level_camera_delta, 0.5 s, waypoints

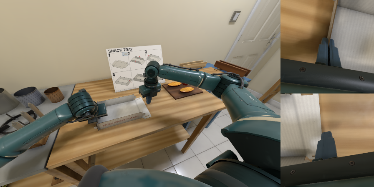R 49 382 408, -3 100 6, 87 -1 49, 0. L -217 387 300, -18 87 45, 94 3 33, 1. Base. Camera 420, 0 62 79, 100 0 0

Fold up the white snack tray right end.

R504531500491509493501 L500503499498500501499 B500500500
